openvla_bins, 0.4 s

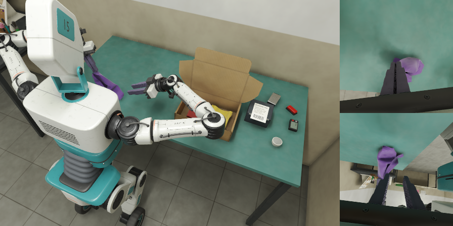R -193 -122 1218, -84 6 55, -33 73 -60, 36. L -423 -245 1336, 23 62 75, 97 -15 -17, 3. Base. Camera 1018, 1 -63 -77

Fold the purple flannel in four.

128 128 128 128 128 128 71 111 131 150 127 113 120 6 128 128 128
